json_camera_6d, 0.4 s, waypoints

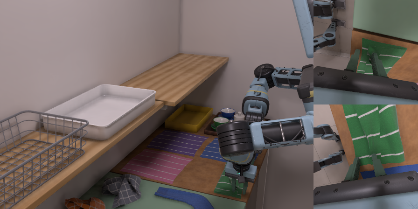R 391 272 1724, -12 98 15, -92 -16 37, 31. L 325 334 1551, 5 83 55, -92 -18 36, 31. Base. Camera 842, 0 -94 -33
{"right": {"position": [0.391, 0.272, 1.724], "rotation": [-0.385, 0.092, -0.918, -0.916, -0.162, 0.367], "gripper": 0.031}, "left": {"position": [0.325, 0.334, 1.551], "rotation": [-0.397, 0.521, -0.756, -0.916, -0.178, 0.359], "gripper": 0.031}, "base": [0.000, 0.000, 0.000]}

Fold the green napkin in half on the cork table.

{"right": {"position": [0.406, 0.274, 1.718], "rotation": [-0.385, 0.094, -0.918, -0.916, -0.155, 0.369], "gripper": 0.038}, "left": {"position": [0.339, 0.336, 1.545], "rotation": [-0.394, 0.521, -0.757, -0.918, -0.176, 0.357], "gripper": 0.038}, "base": [0.000, 0.000, 0.000]}
